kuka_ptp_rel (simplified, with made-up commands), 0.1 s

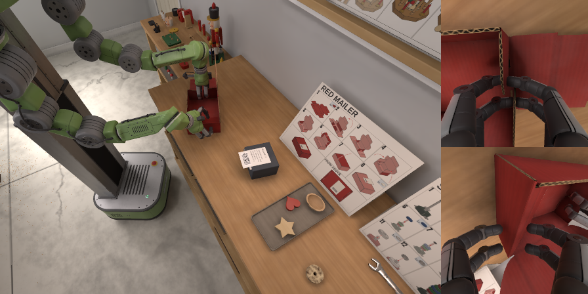R joints -5 -9 46 68 57 -88 -68, 591 -27 60, 42 54 -73, -26 84 47, 35, tips 19 -25 130, 18 26 131, -18 24 130, -18 -28 132. L joints 0 4 51 48 45 -127 -45, 559 200 27, 1 -1 -100, 0 100 -1, 0, tips 19 -7 131, 18 -20 139, -18 -7 130, -18 8 129. Torso joints 719. Base. Camera 699 -711 870, -4 56 -82, 100 3 -4

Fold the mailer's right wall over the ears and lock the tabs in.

R: PTP_REL {A1 0.22, A2 0.08, A3 -0.26, A4 -0.02, A5 0.27, A6 0.24, A7 -0.72}
R: GRIP(36.7)
R: SET_ring({ring_x 0.0, ring_y 1.5, ring_z -0.5})
